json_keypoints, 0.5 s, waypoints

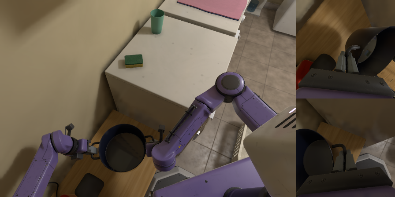R 324 87 750, 49 -1 -87, -17 -98 -8, 10. L 372 362 744, -5 -40 -91, -16 -90 40, 10. Camera 124 182 1529, 49 -16 -86, -30 -95 1
{"right": {"points": [265.1, 88.5, 854.7, 326.8, 101.5, 751.5, 321.6, 72.4, 749.0]}, "left": {"points": [378.5, 410.2, 854.0, 370.1, 348.7, 750.2, 374.7, 375.4, 738.2]}}

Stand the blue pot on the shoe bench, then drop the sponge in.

{"right": {"points": [254.7, 91.8, 737.1, 315.6, 99.4, 633.5, 312.1, 79.8, 631.9]}, "left": {"points": [371.8, 414.2, 740.0, 363.4, 357.6, 634.0, 366.3, 375.7, 626.0]}}
